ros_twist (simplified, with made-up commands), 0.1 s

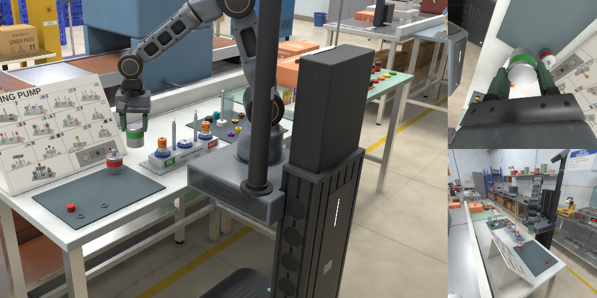R 329 265 196, 0 0 -100, 71 70 0, 51. Base. Camera -704 1056 730, 59 -69 -43, -75 -66 4

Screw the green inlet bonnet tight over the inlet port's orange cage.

twist: {linear: {x: 0.060, y: -0.204, z: 0.040}, angular: {x: 0.01, y: 0.02, z: 1.28}}
gripper: {position: 0.040}
cmd_vel: {linear: {x: 0.000, y: 0.000}, angular: {z: 0.00}}
